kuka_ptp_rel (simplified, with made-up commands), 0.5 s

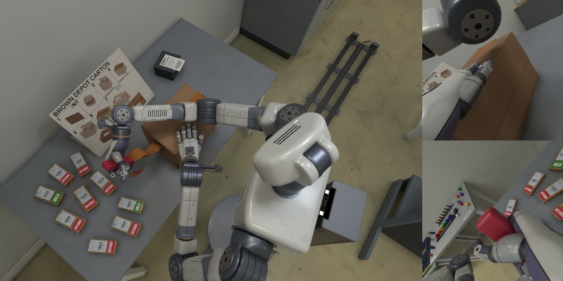R joints 59 5 -44 67 98 -83 44, 518 128 321, -81 55 -22, 58 65 -49, 0, tips 39 38 121, 19 34 76, 5 32 75, -8 28 73, -18 29 75. L joints 24 15 -59 122 21 -63 12, 384 -125 162, 16 -29 -94, -47 82 -33, 30, tips 55 -104 74, 27 -144 97, 5 -154 101, -17 -145 97, -40 -122 85. Torso joints 754. Base. Camera 174 244 1227, 13 -37 -92, -92 -40 3

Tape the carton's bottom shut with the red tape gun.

R: PTP_REL {A1 2.00, A2 0.25, A3 1.20, A4 1.77, A5 0.75, A6 -1.01, A7 2.99}
L: GRIP(26.9)
L: SET_index({index_x -0.2, index_y 0.4, index_z -0.1})
